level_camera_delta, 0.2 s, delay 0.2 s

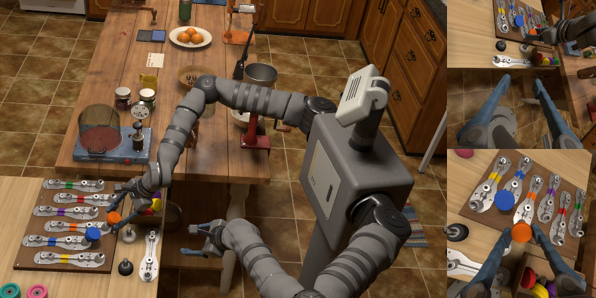R -241 1324 1174, -57 82 0, -47 -32 82, 46. L 9 1224 1010, -52 70 48, 27 -40 88, 53. Camera 1346, 6 65 76, 100 -9 0

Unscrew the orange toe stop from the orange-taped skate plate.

R501496500563409501491 L500500500
